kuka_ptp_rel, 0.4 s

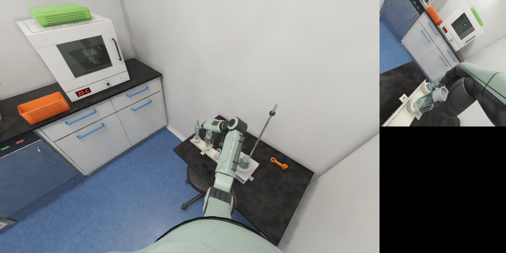R joints -2 29 82 39 -82 -73, 722 161 165, 29 8 -95, 24 96 16, 35, tips 20 29 148, 31 82 150, 8 83 150, -13 48 77. Torso joints 642. Base. Camera 104 31 883, 64 27 -72, 39 -92 0

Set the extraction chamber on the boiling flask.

PTP_REL {A1 0.08, A2 0.89, A3 2.64, A4 -0.18, A5 -2.76, A6 2.16}
GRIP(19.0)
SET_index({index_x -0.2, index_y -2.3, index_z -1.0})
SET_middle({middle_x 0.0, middle_y -1.5, middle_z -0.1})
SET_ring({ring_x 0.0, ring_y 0.6, ring_z -4.6})
